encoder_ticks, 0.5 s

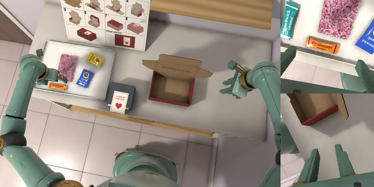R joints 74 41 -59 80 123 -114 -3, 548 -234 1013, -1 30 -95, 97 -24 -8, 29. L joints 43 61 -32 76 101 -109 41, 471 526 911, 4 1 -100, 6 -100 0, 110. Torso joints 357. Base. Camera 261 62 1923, 21 5 -98, 19 -98 -1
2894,2514,1374,2961,3452,750,2013,29,2532,2747,1683,2915,3195,808,2513,110,357,0,0,2048

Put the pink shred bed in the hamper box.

2894,2516,1374,2966,3453,750,2016,29,2530,2750,1683,2919,3197,808,2514,110,357,39,0,2032
